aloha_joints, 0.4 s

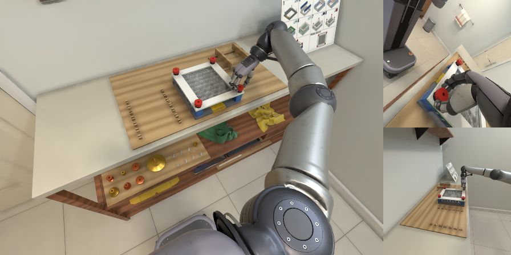R joints 90 63 96 44 -58 -105 -104, 474 -425 972, 0 0 -100, -1 100 0, 28, tips 13 18 104, 20 59 105, 5 60 105, -8 33 56. Torso joints 753. Base. Head -27 56. Camera 115 -35 1414, 51 -25 -83, -45 -89 0
[1.578, 1.104, 1.670, 0.766, -1.016, -1.840, -1.809, 0.35, 0.013, 0.018, 0.104, 0.020, 0.059, 0.105, 0.005, 0.060, 0.105, -0.008, 0.033, 0.056, 0.753, 0.000, 0.000, 0.000, -0.464, 0.970]

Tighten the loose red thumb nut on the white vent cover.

[1.578, 1.103, 1.670, 0.764, -1.016, -1.840, -1.810, 0.13, 0.013, 0.020, 0.105, 0.019, 0.057, 0.105, 0.006, 0.057, 0.105, -0.008, 0.033, 0.055, 0.753, 0.000, 0.000, 0.000, -0.463, 0.969]
